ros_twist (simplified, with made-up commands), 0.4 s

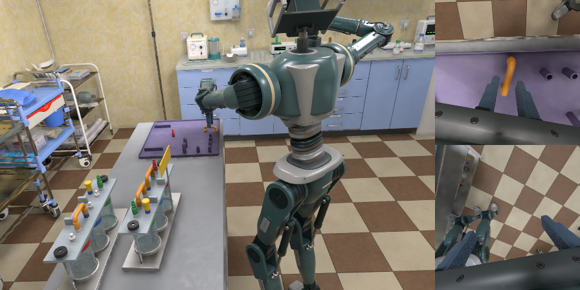R 281 -386 340, 0 0 -100, 0 -100 0, 110. L 580 9 59, 0 0 -100, -58 81 0, 29. Base. Camera -671 917 731, 71 -54 -46, -63 -78 -5

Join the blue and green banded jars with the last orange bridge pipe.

right_twist: {linear: {x: 0.000, y: 0.000, z: 0.000}, angular: {x: 0.00, y: 0.00, z: 0.00}}
right_gripper: {position: 0.110}
left_twist: {linear: {x: 0.001, y: -0.001, z: -0.046}, angular: {x: 0.00, y: 0.00, z: 0.00}}
left_gripper: {position: 0.029}
cmd_vel: {linear: {x: 0.000, y: 0.000}, angular: {z: 0.000}}
